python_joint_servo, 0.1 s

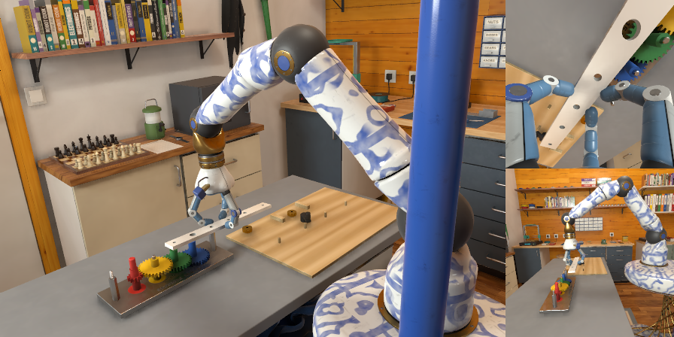R joints -34 36 -17 90 12 60 -4, 501 185 103, -6 -1 -100, 96 29 -6, 34, tips 0 -30 132, 18 13 131, -18 13 130. Torso joints 506. Base. Camera -392 524 573, 85 -41 -33, -46 -89 -7
arm.servo_j([-0.590, 0.626, -0.299, 1.579, 0.217, 1.039, -0.074])
arm.gripper.move(0.034)
arm.move_thumb(0.000, -0.030, 0.132)
arm.move_index(0.018, 0.013, 0.131)
arm.move_middle(-0.018, 0.013, 0.130)
torso.move(0.506)
base.move(0.000, 0.000, 0.000)

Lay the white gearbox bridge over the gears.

arm.servo_j([-0.644, 0.698, -0.275, 1.444, 0.223, 1.092, 0.020])
arm.gripper.move(0.019)
arm.move_thumb(0.000, -0.024, 0.130)
arm.move_index(0.016, 0.007, 0.128)
arm.move_middle(-0.016, 0.009, 0.128)
